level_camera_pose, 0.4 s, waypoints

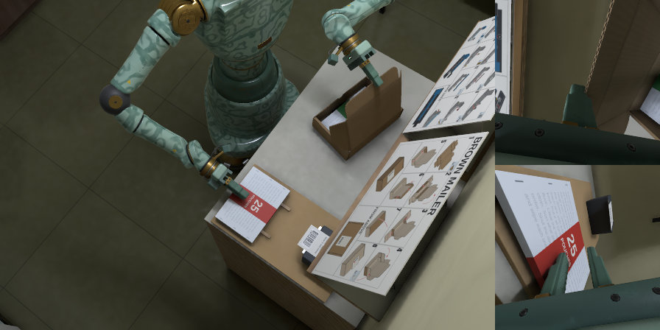R -96 1667 535, 77 32 -55, 26 -95 -19, 29. L 313 1447 807, 58 35 -73, -22 94 27, 0. Base. Camera 1725, -5 93 36, 100 5 0
R476917384577532445526405481029 L578862452558535427478594527000 B500500500

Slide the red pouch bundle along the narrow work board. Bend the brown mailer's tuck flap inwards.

R466915391578528444522404483030 L579871451555548431470588537000
